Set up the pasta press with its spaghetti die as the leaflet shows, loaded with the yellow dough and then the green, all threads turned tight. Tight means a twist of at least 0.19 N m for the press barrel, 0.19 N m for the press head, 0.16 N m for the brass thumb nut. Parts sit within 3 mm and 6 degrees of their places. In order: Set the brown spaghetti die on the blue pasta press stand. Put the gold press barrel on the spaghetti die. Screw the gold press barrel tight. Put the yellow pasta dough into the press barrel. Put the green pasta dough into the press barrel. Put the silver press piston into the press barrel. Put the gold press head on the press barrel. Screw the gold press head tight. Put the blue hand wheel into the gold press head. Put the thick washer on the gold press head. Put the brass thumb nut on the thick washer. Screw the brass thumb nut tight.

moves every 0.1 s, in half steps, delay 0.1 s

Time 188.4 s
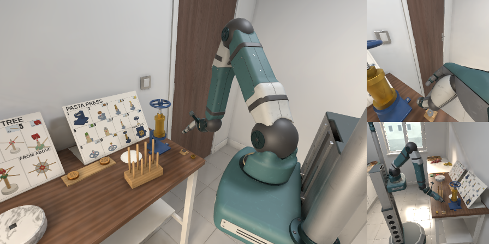C527 R513628478434569529541500591021t515521624i515573626m506543574e543505422

R536598496503510503500
R532588495502508502500
R524568497500506502500
R518548498500504502500
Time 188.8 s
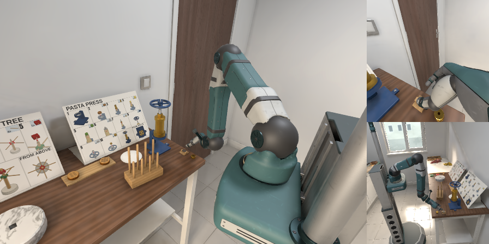C527 R520648477434567534546500589021t515521624i515573626m506543574e542525436

R510524500
hold
R502500500500500500500
hold
hold
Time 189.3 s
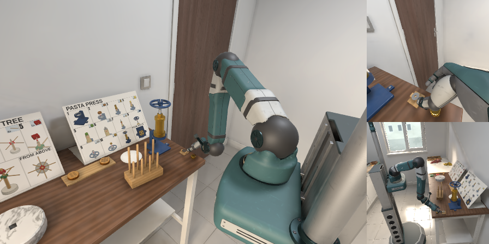C527 R522653477434567535547500588021t515521624i515573626m506543574e542532439

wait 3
R488512509500498500500
R473524518500496500500
R469530519500494500500
R472530514
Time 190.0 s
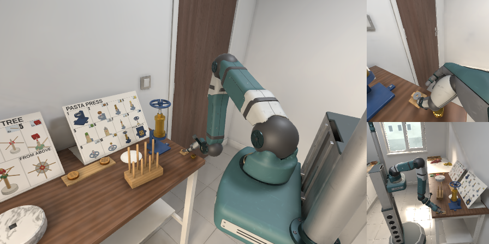C527 R519655479434567534546500589021t515521624i515573626m506543574e541535440

R480526511500496500500
R485522507
R493514504500498498500
hold
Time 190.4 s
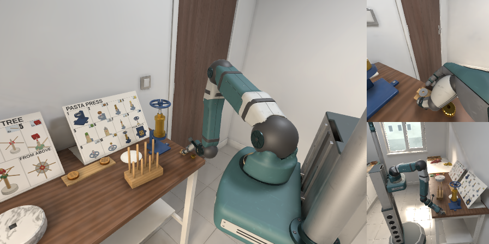C527 R514661481433567532543500590021t515521624i515573626m506543574e538540441

R500500500500500500500
hold
hold
hold
hold
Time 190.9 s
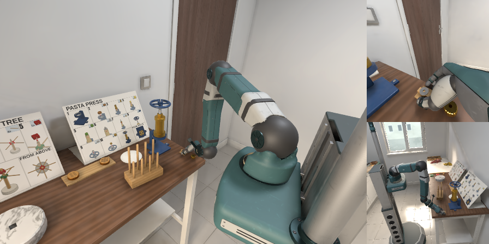C527 R514662481433567532543500590021t515521624i515573626m506543574e538541441

hold
Rt500504500i500494500
hold
Rt500504500i500494500
Rt500504500i500494500
Ri500494500
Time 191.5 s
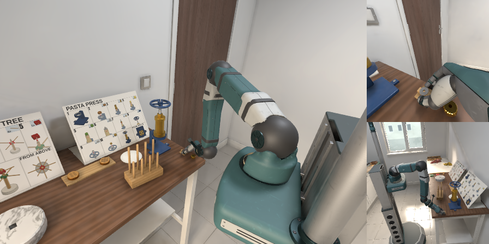C527 R514662481433567532543500590014t515525624i515567626m506543574e538541441

Rt500503500i501494500
Rt500502500i501496499
Rt500505499i501494498m500500498
Rm500500497
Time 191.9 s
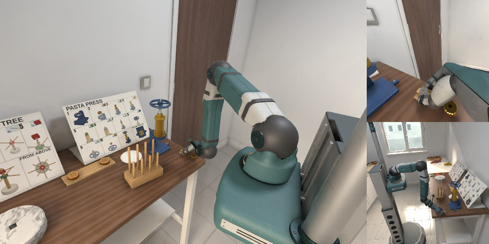C527 R514661482433567532543500590013t515526625i516564626m506543574e538541441

Rm500500497
Rm500500497
Rm500500497
hold
R500486500m500500497
R500466500
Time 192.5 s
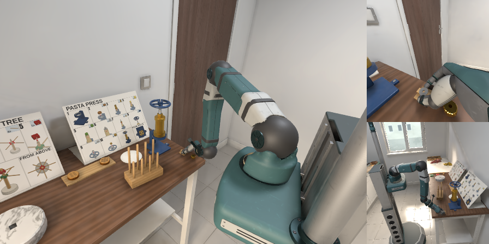C527 R514661481433567532543500590013t515525625i516564626m506543568e538541441

R496438499
R491416496500498500500
R485400495500496500500
R480392492500496500500
